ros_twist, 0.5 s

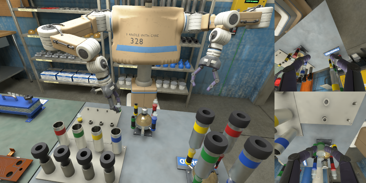R 375 -161 893, 6 34 -94, -99 17 -1, 16, tips 0 -15 145, 0 18 146. L 343 249 1000, 27 -22 -94, 65 76 0, 54, tips 0 36 146, 0 -35 147. Base. Camera 950 -104 1357, -84 5 -54, 4 100 3

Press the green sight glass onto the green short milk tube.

right_twist: {linear: {x: 0.068, y: 0.132, z: 0.051}, angular: {x: 0.00, y: 0.00, z: 0.00}}
right_gripper: {position: 0.002}
right_thumb: {thumb_x: 0.000, thumb_y: 0.000, thumb_z: 0.000}
right_index: {index_x: 0.000, index_y: 0.000, index_z: 0.000}
left_twist: {linear: {x: 0.000, y: 0.003, z: -0.001}, angular: {x: 0.00, y: 0.00, z: 0.00}}
left_gripper: {position: 0.054}
left_thumb: {thumb_x: 0.000, thumb_y: 0.000, thumb_z: 0.000}
left_index: {index_x: 0.000, index_y: 0.000, index_z: 0.000}
cmd_vel: {linear: {x: 0.000, y: 0.000}, angular: {z: 0.000}}
